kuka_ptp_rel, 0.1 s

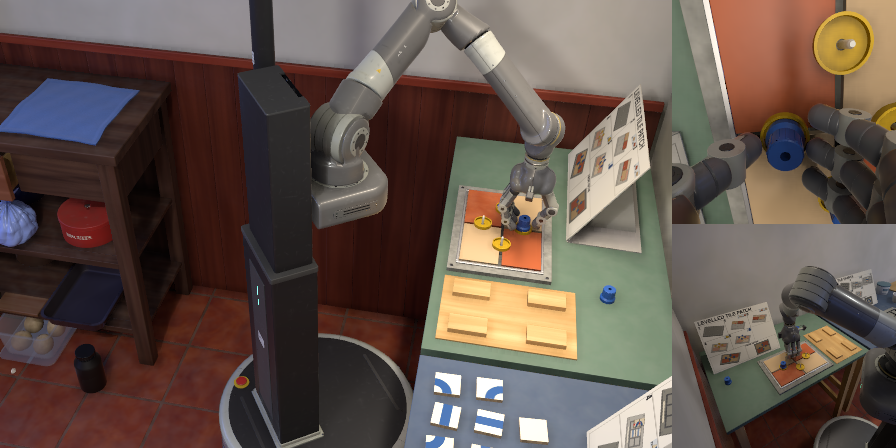R joints -29 55 -59 113 47 61 143, 537 -139 59, 0 0 -100, -73 68 0, 37, tips 0 -31 176, 30 28 178, 0 29 178, -30 28 178. Torso joints 824. Base. Camera -595 -1475 1390, 31 71 -63, 92 -40 1

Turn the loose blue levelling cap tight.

PTP_REL {A1 1.16, A2 -1.70, A3 2.21, A4 0.15, A5 -1.64, A6 -2.21, A7 -8.64}
GRIP(36.8)
